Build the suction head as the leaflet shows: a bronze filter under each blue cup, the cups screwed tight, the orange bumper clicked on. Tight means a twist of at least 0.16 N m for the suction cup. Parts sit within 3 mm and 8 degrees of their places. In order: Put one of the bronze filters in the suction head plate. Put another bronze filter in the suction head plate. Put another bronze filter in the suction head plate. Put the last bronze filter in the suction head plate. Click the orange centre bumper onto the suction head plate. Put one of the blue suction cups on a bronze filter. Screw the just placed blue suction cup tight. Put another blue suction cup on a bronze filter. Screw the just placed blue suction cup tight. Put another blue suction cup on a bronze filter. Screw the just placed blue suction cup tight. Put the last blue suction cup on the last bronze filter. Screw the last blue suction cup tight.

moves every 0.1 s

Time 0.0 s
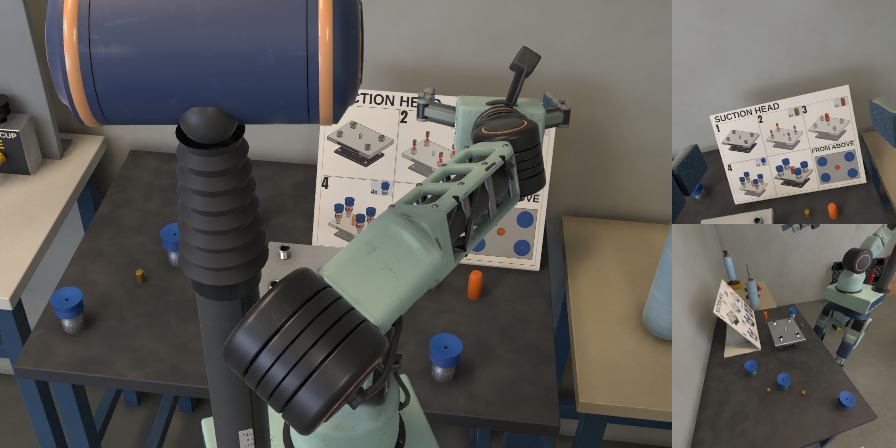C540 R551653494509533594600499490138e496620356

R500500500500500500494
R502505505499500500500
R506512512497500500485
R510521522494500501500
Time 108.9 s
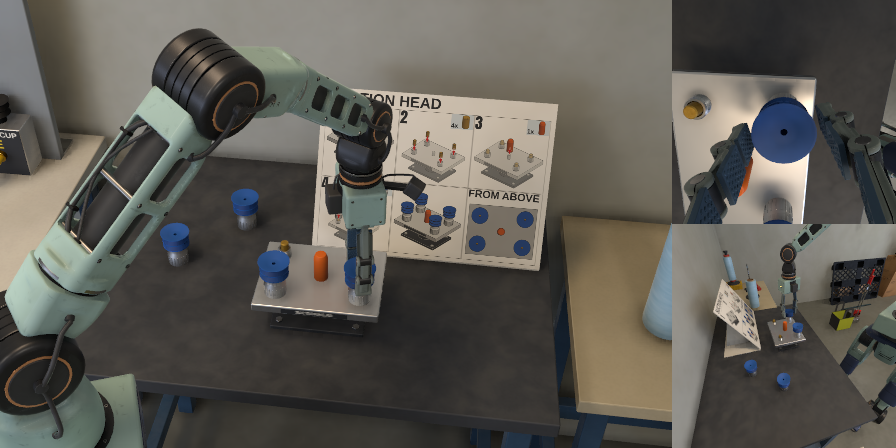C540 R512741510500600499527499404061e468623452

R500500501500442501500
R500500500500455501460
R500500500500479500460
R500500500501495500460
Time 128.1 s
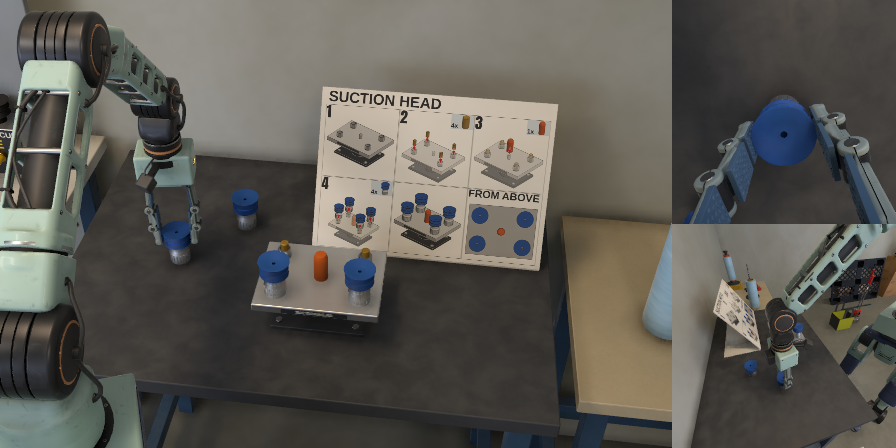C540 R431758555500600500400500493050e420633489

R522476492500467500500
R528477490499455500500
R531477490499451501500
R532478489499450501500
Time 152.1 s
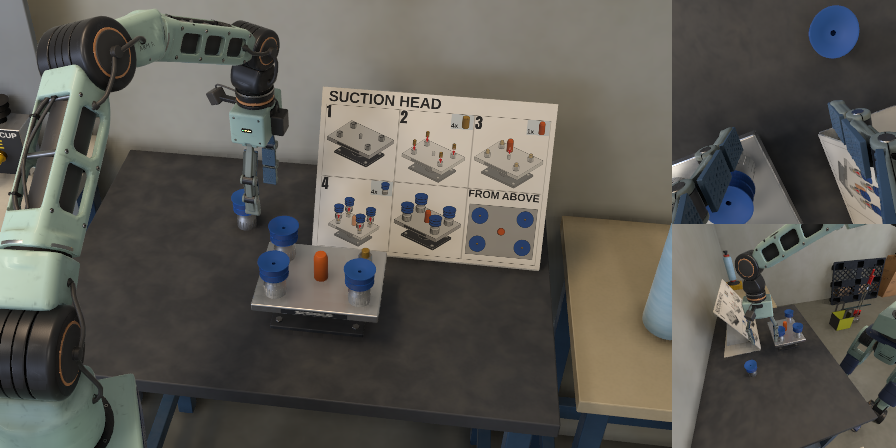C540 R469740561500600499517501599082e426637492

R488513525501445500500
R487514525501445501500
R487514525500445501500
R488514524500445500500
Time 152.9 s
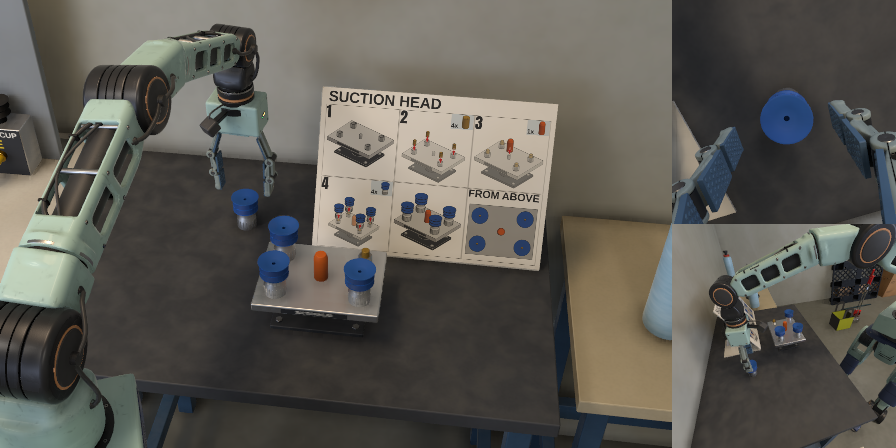C540 R459751581501600499402501521082e433658500

R499502504501492500500
hold
hold
R500510500
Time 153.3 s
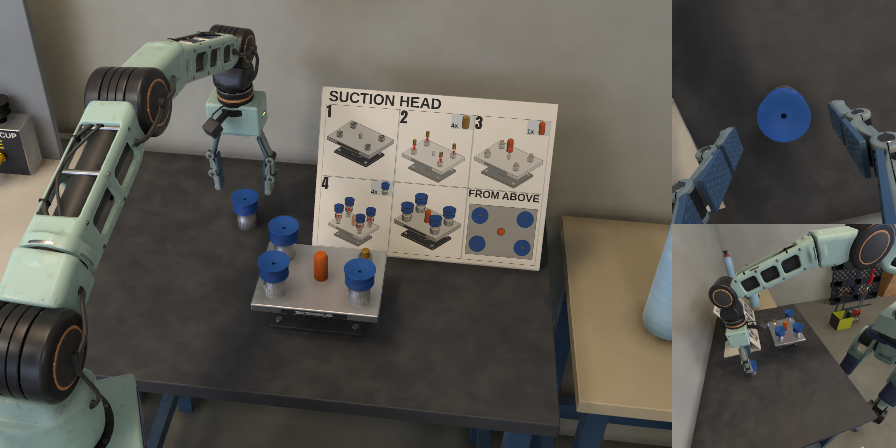C540 R459751582501600500402501518082e434658501

R500520500500500501488
R500522500
R500516500500501500486
R500510500
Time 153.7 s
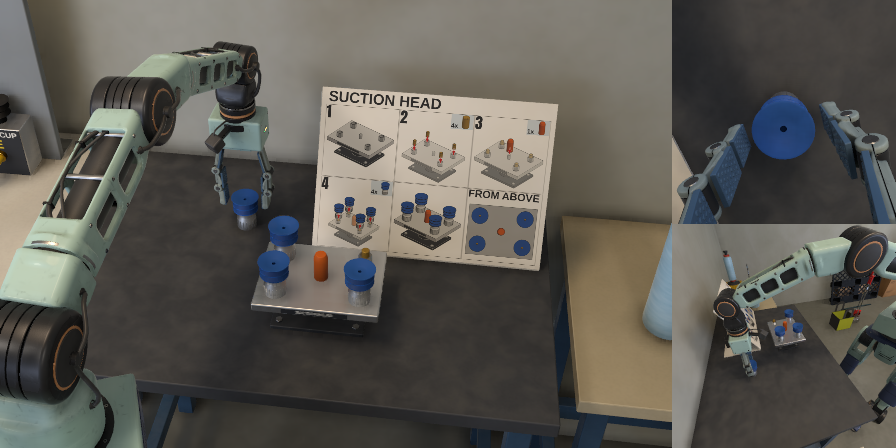C540 R459759581500600500402500519068e434663502

R500507500
hold
hold
R500499500500499500460
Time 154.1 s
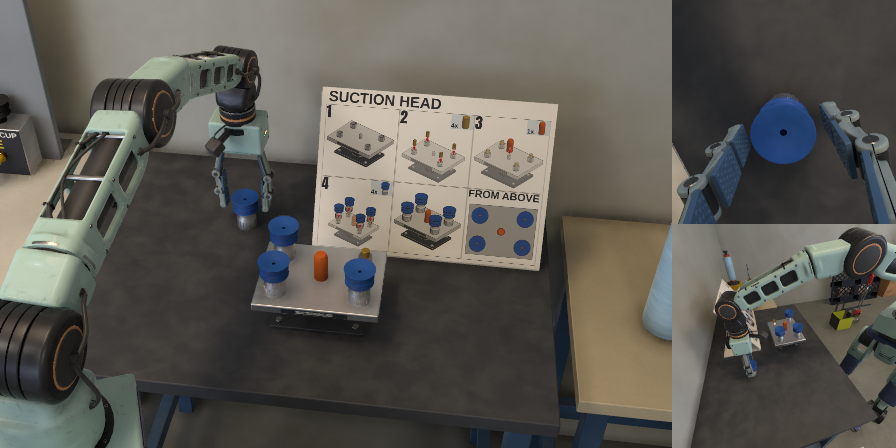C540 R459761581500600500402500519068e434664502

R500500500500499500460
R500500500500500500460
R500500500500501500460
R500500500500500500490
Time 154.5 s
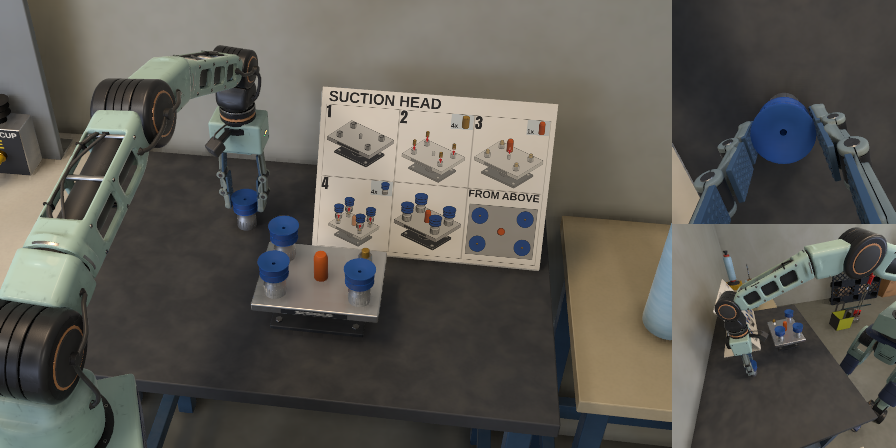C540 R459761581500600500402500519050e434664502

R500500500500500500490
R500500500500500500490
hold
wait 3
R505490495500493500500
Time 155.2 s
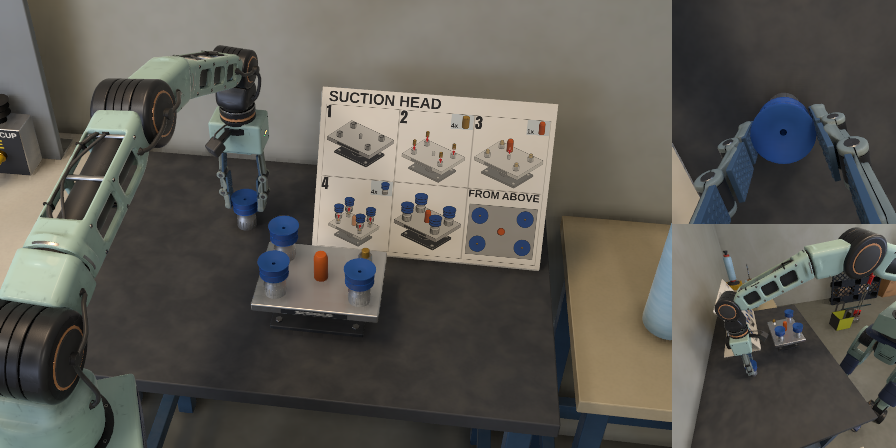C540 R459761581500600500401500517049e434664502

R512480489500483500500
R523473481500469501500e511470487
R531474473499456501500
R536475469499450501500
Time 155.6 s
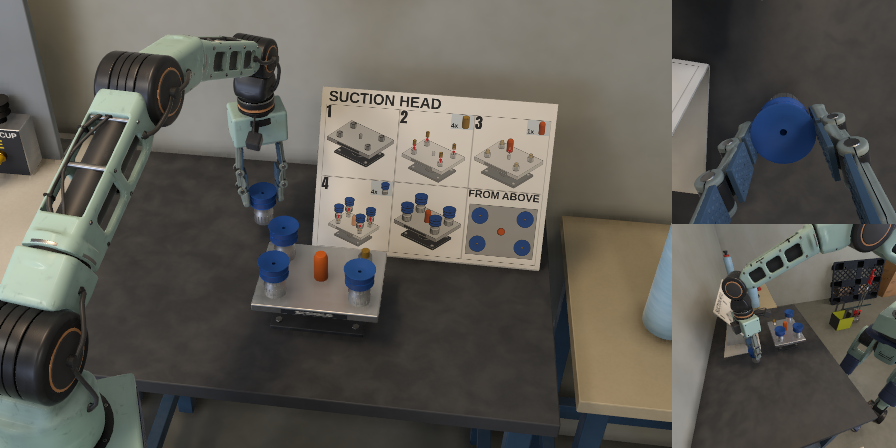C540 R468751573500600500404500474049e439651496

R538477467499449500500
R538479467499448500500
R538480467499448501500
R538480467499448501500
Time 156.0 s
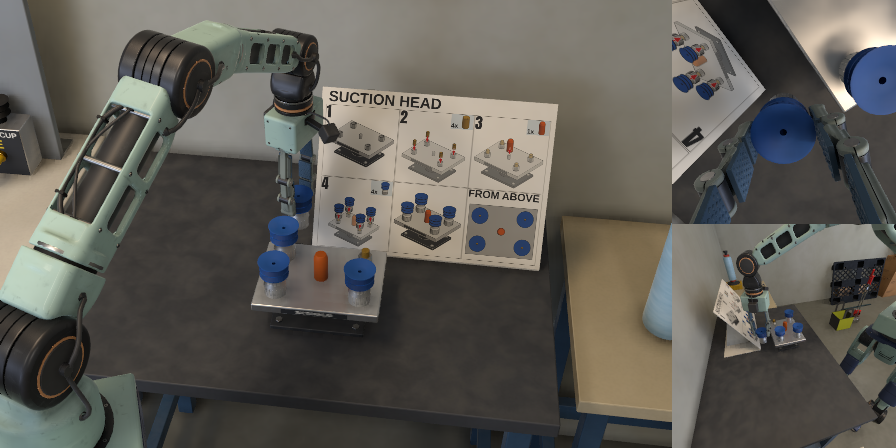C540 R485741559500600500451500413049e451639484

R538481467500449501500
R538481468500449501500
R539482467499449500500
R538487467499450500500
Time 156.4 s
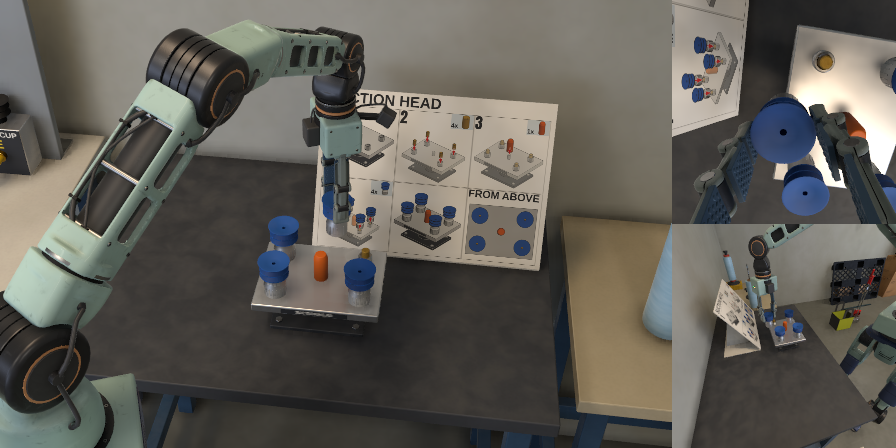C540 R505732542500600500537500407049e462633472

R537491469500452501500
R527501477500462501500
R516509486500474500500
R506509494500486499500
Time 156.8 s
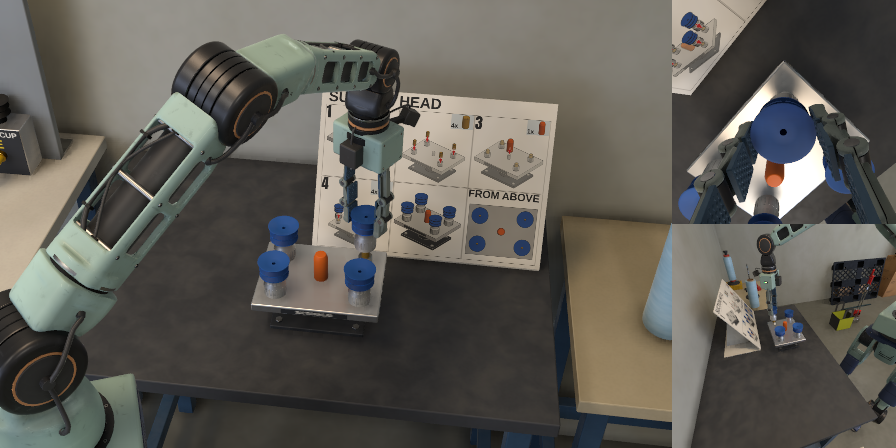C540 R515733533500600500576501434049e471633463

Re504502497
hold
hold
hold
R499501500
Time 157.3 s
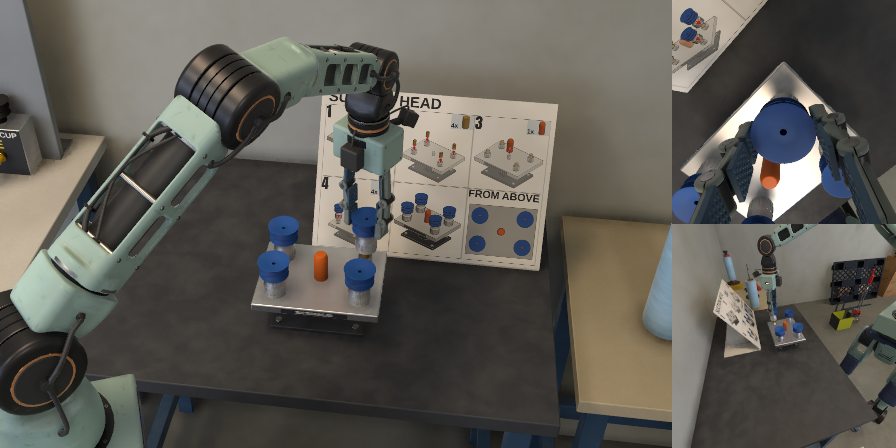C540 R515734533500600500578500437049e472633462

R498504499e504501498
R498505499e506503497
R499505499e505503499
R500505500e504503500
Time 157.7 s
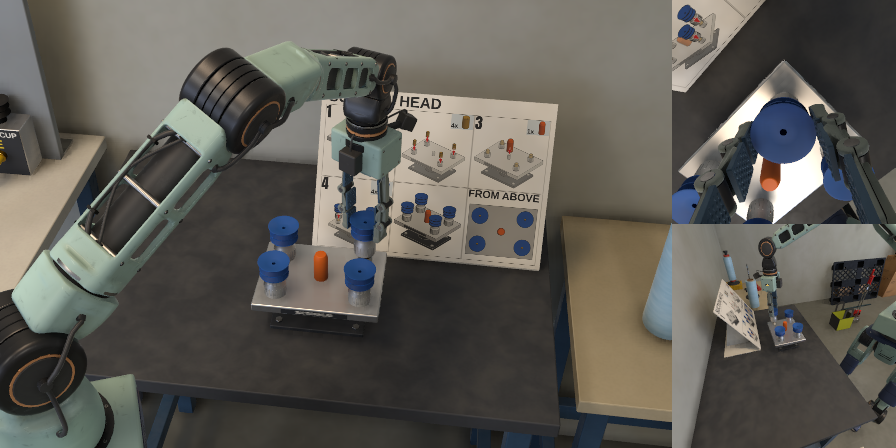C540 R514736532500600500578500437049e473634461

R500505500
R500505500
R500505500
R500505500
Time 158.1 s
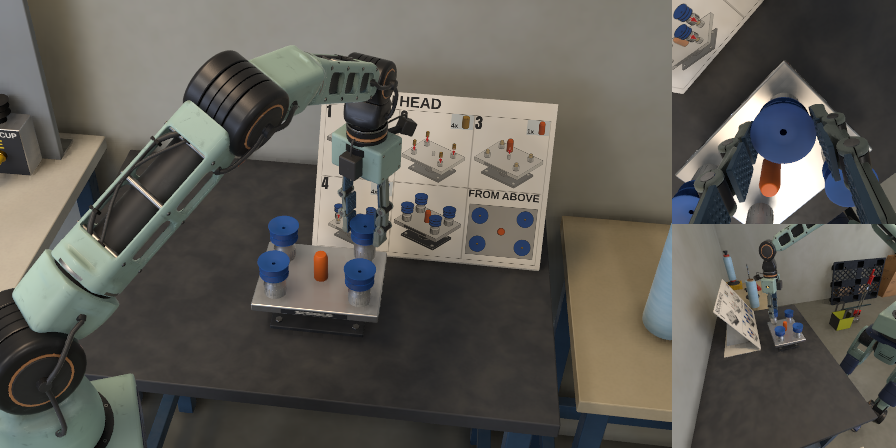C540 R514737532500600500578500437049e474635462

R500505500
R499505500
R499505500
R500505500
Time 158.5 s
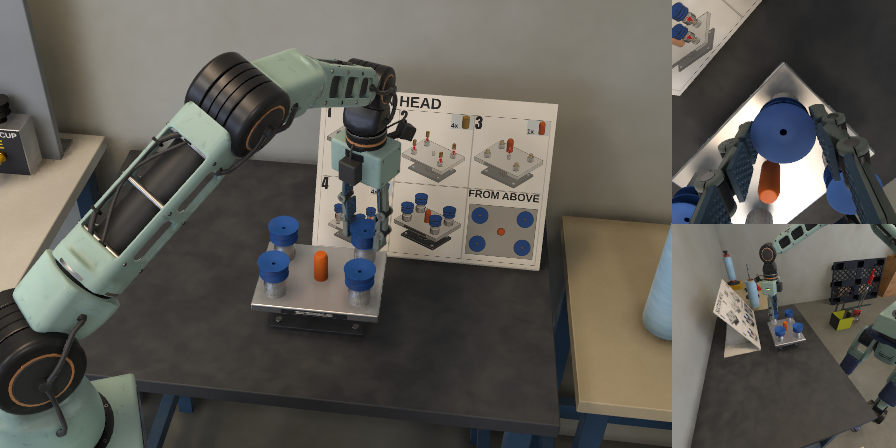C540 R514740532501600500578500437049e474635462

R500505500
R499503501500500501500
hold
hold
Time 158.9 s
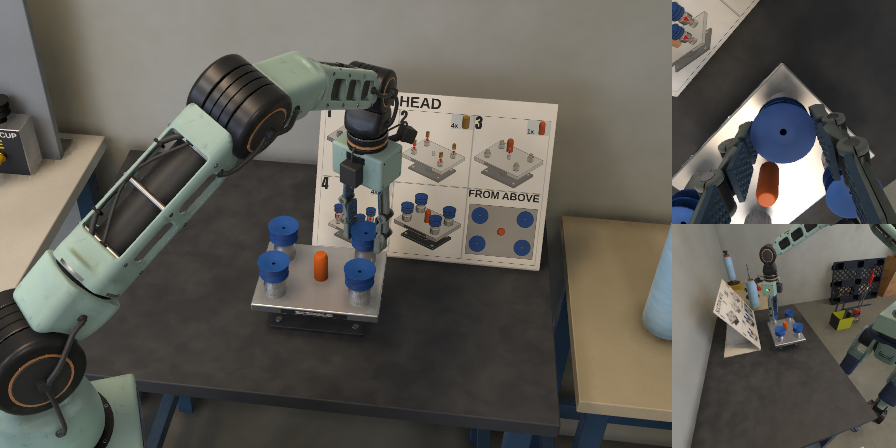C540 R515741532500600500578500437049e475636462

R498502501500525500500
R498502501500550500500
R499502501500558500500
R499502500500558500500
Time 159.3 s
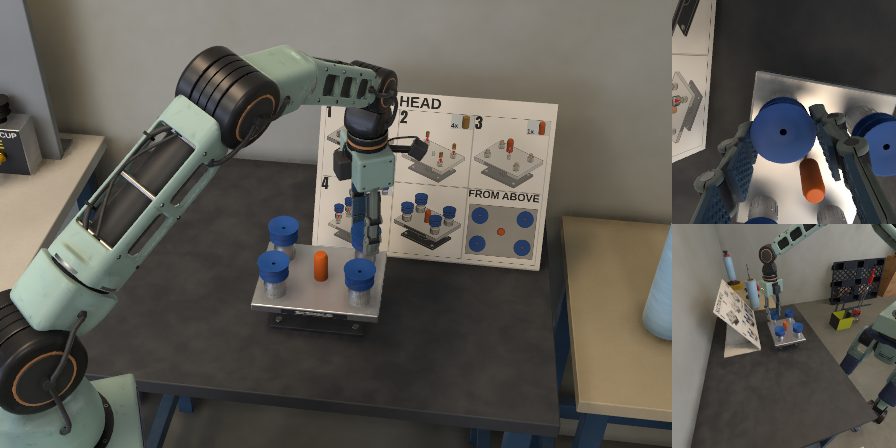C540 R515741532500600500529500404049e471635465

R499502500500559500500
R499502499500560500500
R499502499500559499500
R499502498499559499500
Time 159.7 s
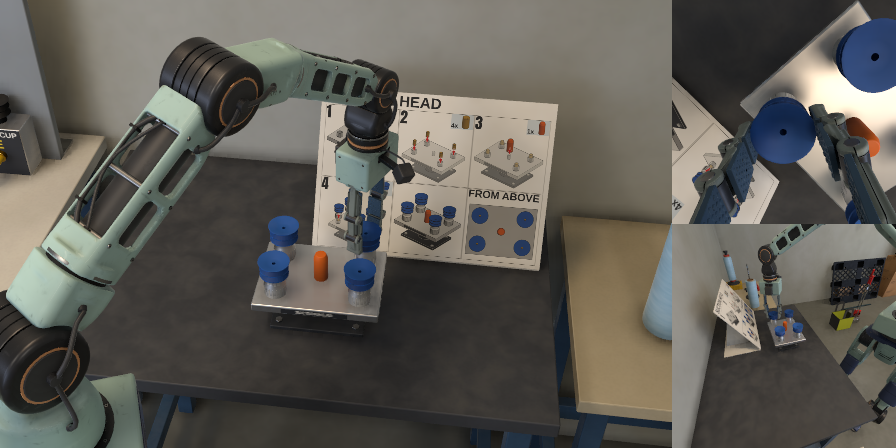C540 R515741533500600500435500424049e466634470

R499502498500559499500
R499502497500559499500
R499502497500559499500
R499502497499560499500
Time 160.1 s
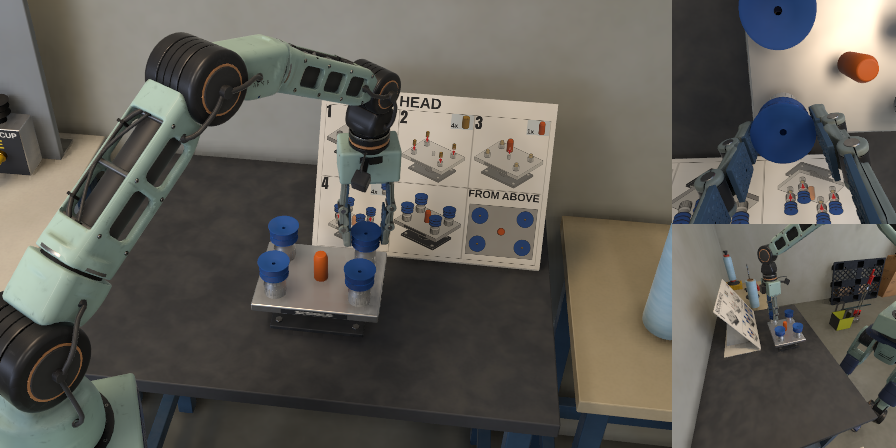C540 R515741533499600501400499503049e461634474

R498502496499559499500
R498502496499560499500
R497502496499560499500
R497502497498560499500
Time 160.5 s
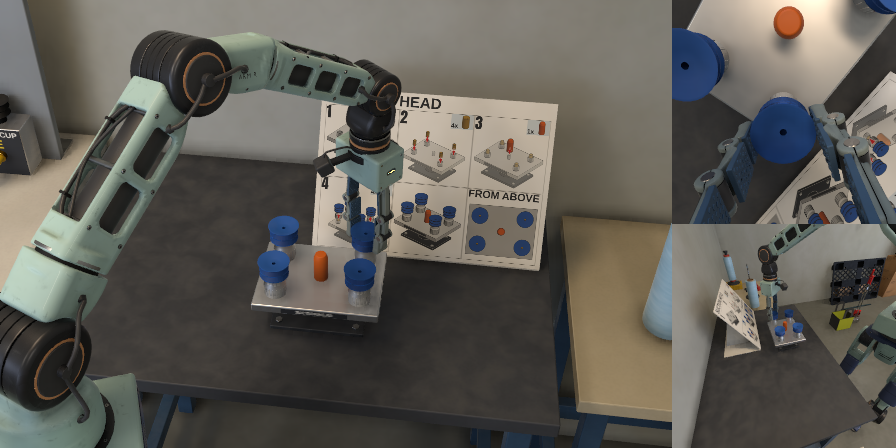C540 R515741533500600502432499573049e456635478

R497502497498558500500
R497501497498559500500
R496501497498559500500
R496501498499559500500
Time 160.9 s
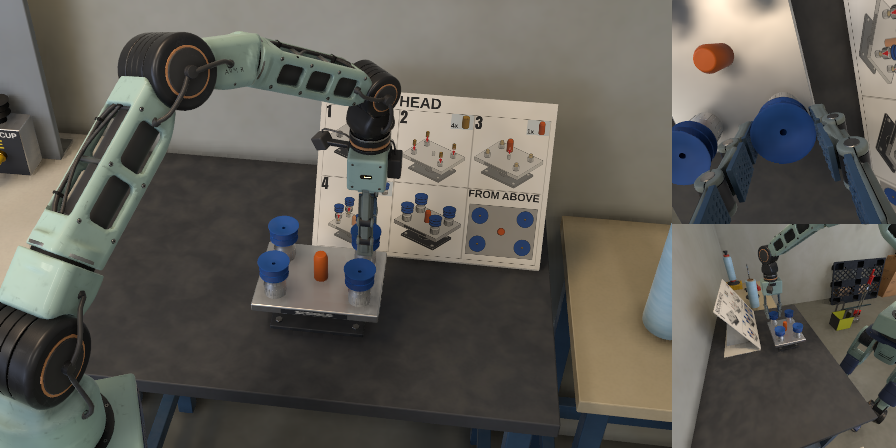C540 R515742533500600501526499597049e451636483

R496501498499559500500
R497501499499558500500
R497501499499560500500
R497501500499560500500
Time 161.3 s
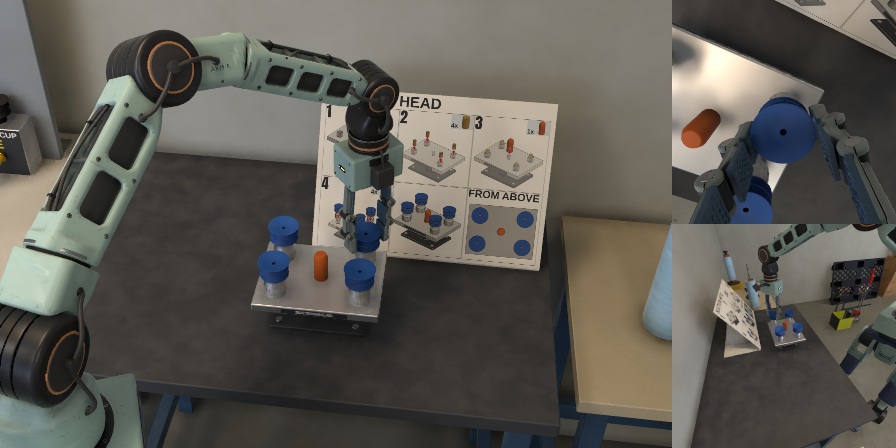C540 R515742532500600501592499540049e446639487

R497501500499560500500
R498501500500558500500
R498501500500559500500
R499500500500555500500
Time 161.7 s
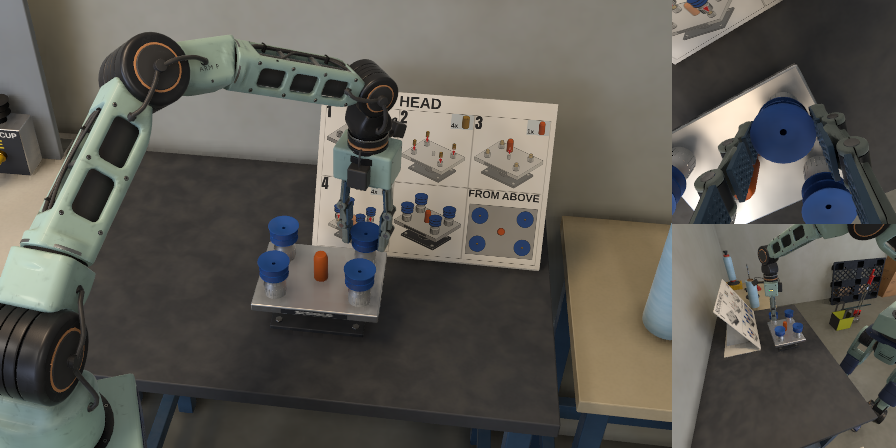C540 R514742532500600500593500464049e442643491

R499500500500534500500
R500500500500512500500
hold
hold
R500500500500500500514
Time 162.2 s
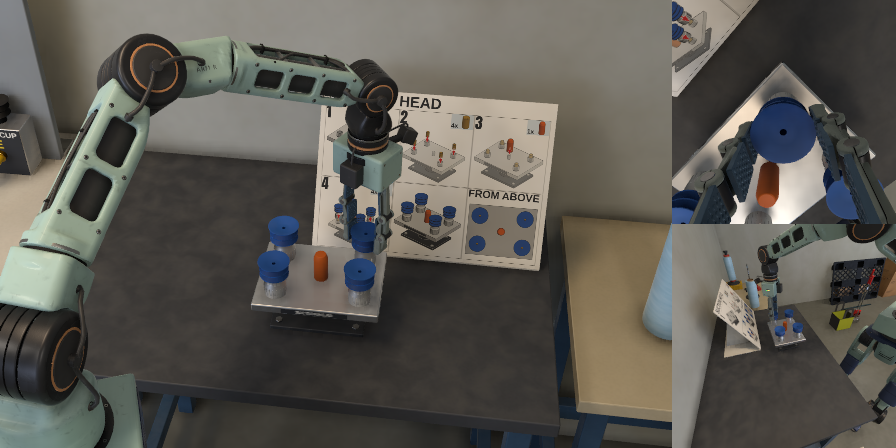C540 R514742532500600500578500438049e441645492

R500500500500500500512
hold
hold
R500500500500487500500
